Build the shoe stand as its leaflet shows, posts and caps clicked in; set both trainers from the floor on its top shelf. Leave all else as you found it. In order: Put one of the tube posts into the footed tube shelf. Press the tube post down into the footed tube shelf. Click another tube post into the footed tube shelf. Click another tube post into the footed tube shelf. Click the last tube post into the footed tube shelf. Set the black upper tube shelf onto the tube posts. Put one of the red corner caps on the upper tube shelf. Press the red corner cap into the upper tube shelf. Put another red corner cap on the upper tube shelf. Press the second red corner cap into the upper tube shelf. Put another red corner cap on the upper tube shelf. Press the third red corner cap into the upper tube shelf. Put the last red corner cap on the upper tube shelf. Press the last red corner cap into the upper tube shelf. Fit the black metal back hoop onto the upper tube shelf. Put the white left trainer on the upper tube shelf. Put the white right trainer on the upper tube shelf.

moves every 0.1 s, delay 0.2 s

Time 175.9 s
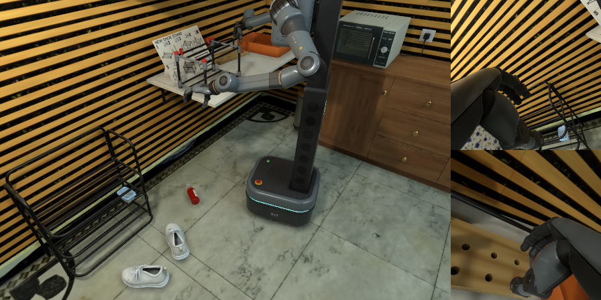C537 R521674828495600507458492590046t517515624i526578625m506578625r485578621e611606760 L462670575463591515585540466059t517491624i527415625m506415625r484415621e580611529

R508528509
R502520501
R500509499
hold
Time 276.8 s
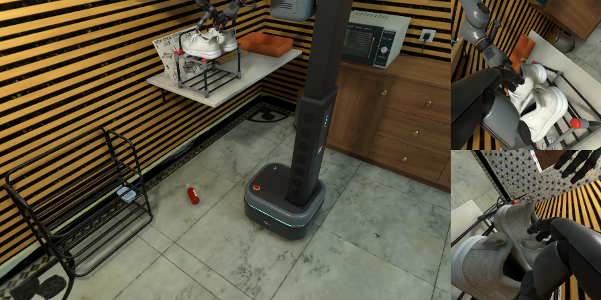C537 R500621717468591525438500422096t517476616i530617617m506617619r481618615e603533741 L475604655468591525438500421096t517523617i530384617m506383618r481383615e480523544

R538478509500500499500e537476491
R543484515
R544487516
R539489514
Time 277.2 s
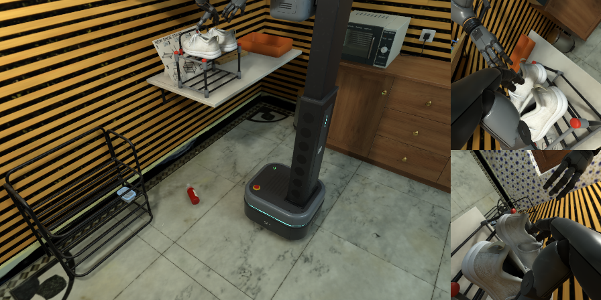C537 R514609719468591526438500422096t517476616i530616617m506617619r481618615e618523738 L475604655468591526438500421096t517523617i530384617m506383618r481383615e480523544

R530491511
R519495508
R507498504
hold
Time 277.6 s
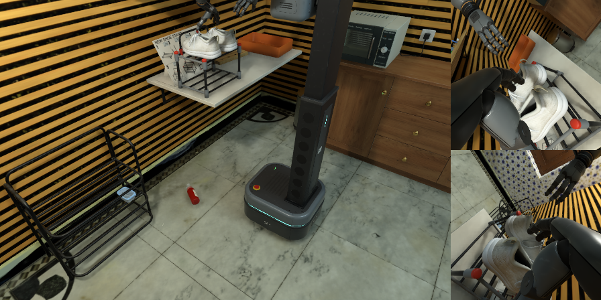C537 R530604724468591525438500422096t517476616i530616617m506617619r481618615e635519732 L475603655468591526438500421096t517523617i530384617m506383618r481383615e480523544

hold
hold
R501500500
hold
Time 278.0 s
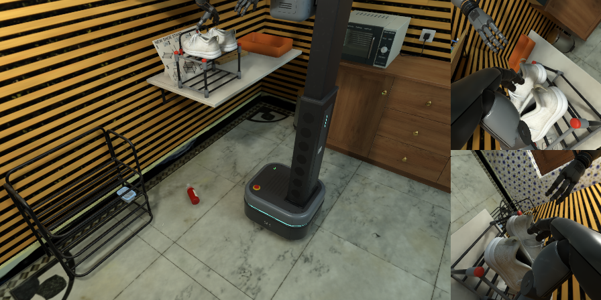C537 R530604725469592525438500422096t517476616i530616617m506617619r481618615e637519731 L475604655468591525438500421096t517523617i530384617m506383618r481383615e480523544

R502500501
hold
hold
R500500500
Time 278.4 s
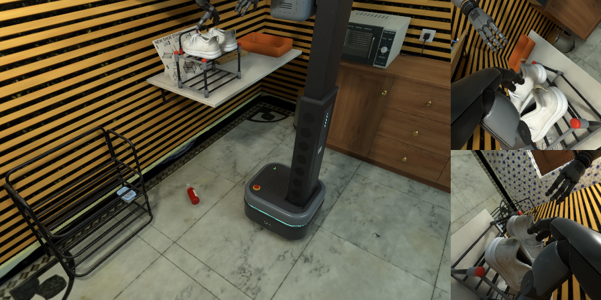C537 R531604725469592525438500422096t517476616i530616617m506617619r481618615e637519731 L475604655468591525438500421096t517523617i530384617m506383618r481383615e480523544

hold
hold
hold
hold
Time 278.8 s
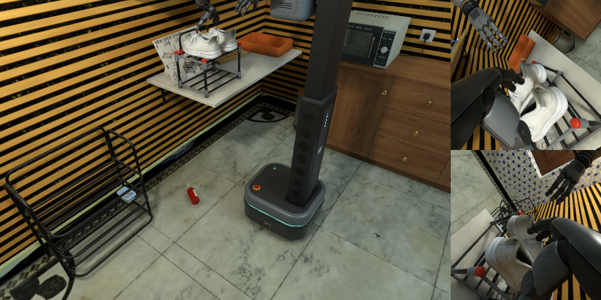C537 R531604725469592525438500422096t517476616i530616617m506617619r481618615e638519731 L475604655468591525438500421096t517523617i530384617m506383618r481383615e480523544

hold
hold
hold
hold
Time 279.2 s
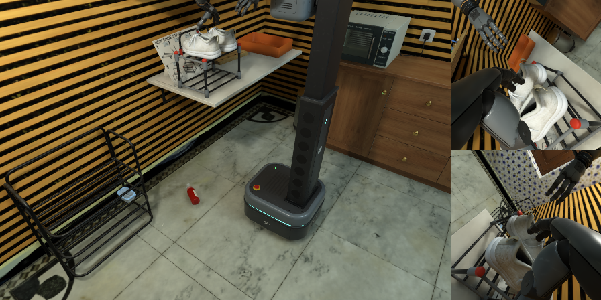C537 R531604725469592525438500422096t517476616i530616617m506617619r481618615e638519731 L475604655468591525438500421096t517523617i530384617m506383618r481383615e480523544

done
